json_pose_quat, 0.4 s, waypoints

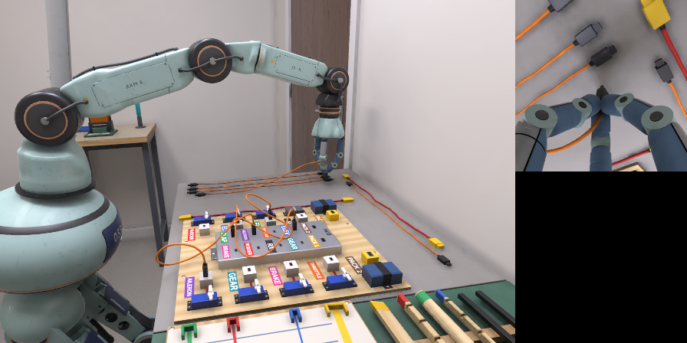R 655 90 54, -6 -5 -100, 43 -90 2, 2, tips 0 -9 147, 7 4 147, -8 4 147. Base. Camera 302 -831 367, 15 94 -31, 98 -17 -4
{"arm": {"position": [0.655, 0.090, 0.054], "rotation": [0.016, 0.975, 0.218, -0.032], "gripper": 0.002, "thumb": [0.000, -0.009, 0.147], "index": [0.007, 0.004, 0.147], "middle": [-0.008, 0.004, 0.147]}, "base": [0.000, 0.000, 0.000]}

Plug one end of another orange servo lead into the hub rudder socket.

{"arm": {"position": [0.621, 0.042, 0.129], "rotation": [0.017, 0.973, 0.227, -0.030], "gripper": 0.000, "thumb": [0.000, -0.008, 0.147], "index": [0.007, 0.004, 0.146], "middle": [-0.007, 0.004, 0.147]}}
